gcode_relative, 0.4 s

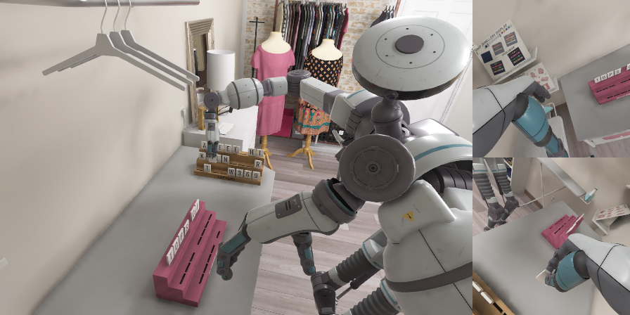R 636 -491 227, 5 -17 -98, -3 98 -17, 1, tips 22 48 154, 29 70 155, 5 68 155. L 459 380 495, -1 0 -100, -100 1 1, 119, tips 21 14 152, 30 -130 154, 6 -130 154. Base. Camera 529 699 894, -1 -87 -50, -100 -2 5

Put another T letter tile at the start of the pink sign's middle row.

T1 G91 G1 X4.9 Y115.4 Z16.4 A-2.1 B-1.7 C14.5 S0.0
T1 M100 (middle) 0.2 -0.9 -0.4
